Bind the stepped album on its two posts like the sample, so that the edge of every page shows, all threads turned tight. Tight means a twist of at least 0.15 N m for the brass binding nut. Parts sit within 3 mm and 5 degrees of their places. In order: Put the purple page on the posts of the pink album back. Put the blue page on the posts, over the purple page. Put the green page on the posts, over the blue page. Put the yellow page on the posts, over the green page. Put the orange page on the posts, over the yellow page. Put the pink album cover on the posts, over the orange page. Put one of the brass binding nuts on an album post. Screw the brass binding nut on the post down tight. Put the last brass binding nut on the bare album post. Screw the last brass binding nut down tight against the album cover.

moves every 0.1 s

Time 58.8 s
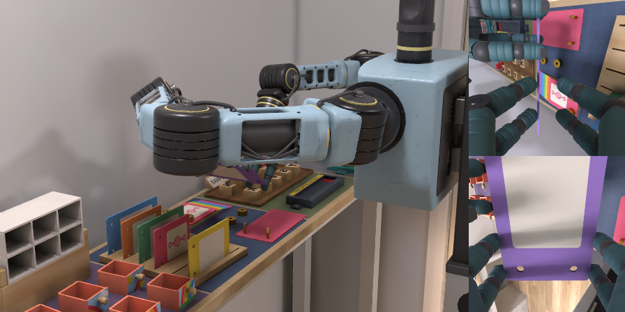C517 R507623616467578446543563565084t519450631i519550632m481550632r481450632e581587696 L484614609536570562465571439019t519517631i519482631m481483631r481517631e484573500

R512502520511528493500e506481504 L480497499488528508500
R513504522511531491500 L477499501488532510500
R513505522510532490500 L475502502488533512500
R513507522509533488500 L474505503489533513500
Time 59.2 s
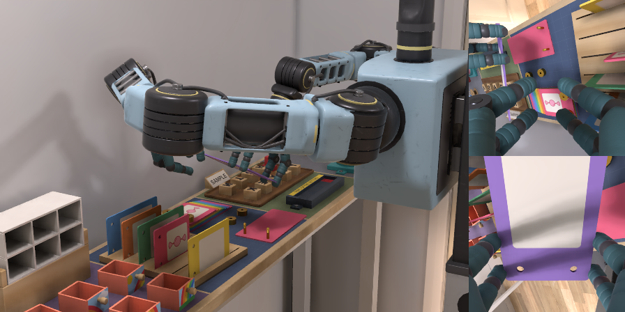C517 R511625624461587470570549551084t519450631i519550632m481550632r481450632e583581697 L475614609545582536436558449020t519518631i519482631m481483631r481518631e479570515

R513509521508533487500 L473506504491533514500
R512511520507533487500 L472508505492533515500
R510513518506533486500 L472510506494533516500
R509515516505533486500 L473511506495533517500
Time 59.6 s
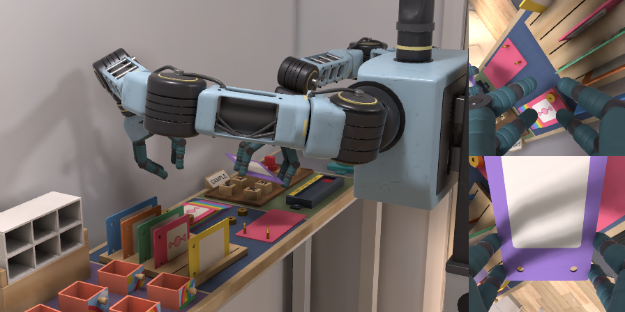C517 R515629631468594491592533522084t519450631i519550632m481550632r481450632e580579696 L465617610540591512412541475020t519518631i519482631m481483631r481518631e478568533

R508517514503532485500e483498493 L473513506496533517500
R507519513502532485500 L474514505498533518500e505499533
R506521511500532485500 L476515505500533518500e505498524
R504521509499532486500 L479515504502533518500
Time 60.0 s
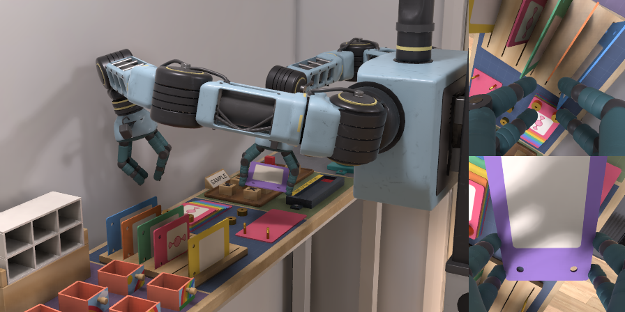C517 R517635636482598501598518489084t519450631i519550632m481550632r481450632e575579694 L457621612525597499403525507020t519518631i519482631m481483631r481518631e480567545

R504524506498532486500 L482517503503533517500
R503526505496530487500 L485518503505533517500
R502528504497524490500 L489518502505529514500
R502529502498514495500 L493516501505522510500
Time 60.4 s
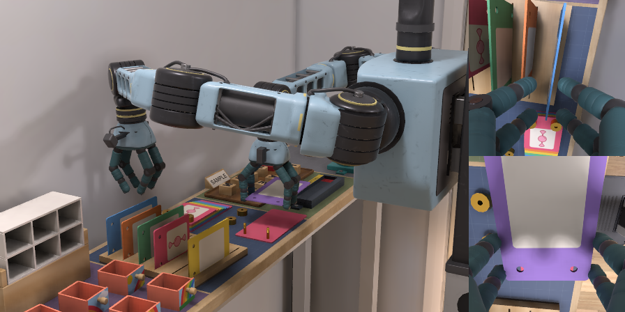C517 R518645638500600501588500453084t519450631i519550632m481550632r481450632e572583692 L450628613504600498412504547020t519518631i519482631m481483631r481518631e480568545

R501523500 L497512500503513506500
R501514500
R501505499500500500500
L501500499
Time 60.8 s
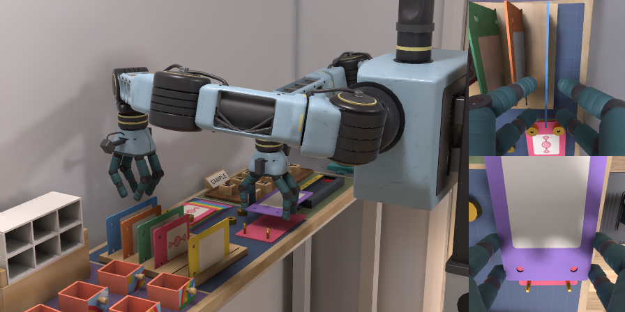C517 R519650638501600500587500450084t519450631i519550632m481550632r481450632e572586692 L449631613500600500416500554020t519518631i519482631m481483631r481518631e479569543

hold
R501499500
R499500496 L501504499500501500500
R496501489500500501500 L502512499501501501500
R492502481 L502519499
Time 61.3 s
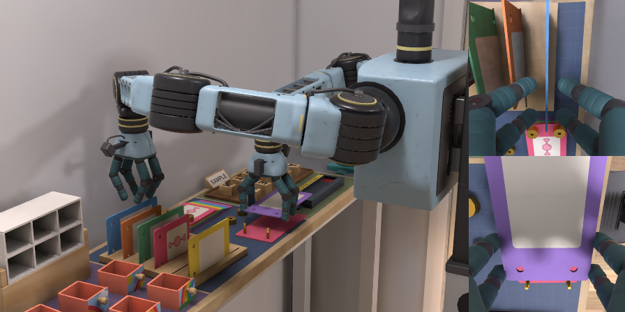C517 R518650637500600500587500450084t519450631i519550632m481550632r481450632e571586691 L450632613500600500416500555020t519518631i519482631m481483631r481518631e479569543

R489502477 L501521499
R489502477500500501500 L500519499t500497499i500505498m500505498r500495498
R491503481 L501515499t500486495i500521491m500520491r500479491
R494503486 L501510500t500496500i500504500m500504500r500496500
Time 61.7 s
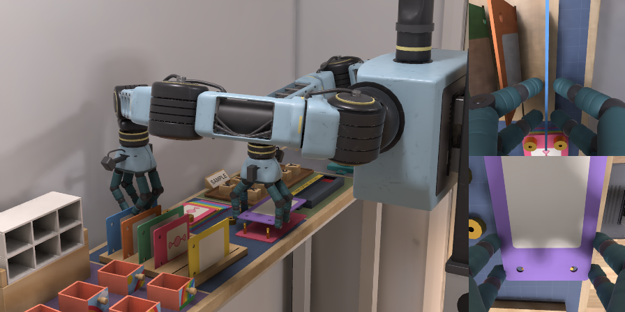C517 R514652629500600501587501450084t519450631i519550632m481550632r481450632e564588687 L449640613499600500416499555002t519510628i519492628m481492627r481508628e479572543

R497504492 Lt500499501i500500502m500500502r500500502
R499505496 Lt500501503i500492504m500492504r500507503
R500505499 Lt500498501m500494502
R501505500 Lt500496501
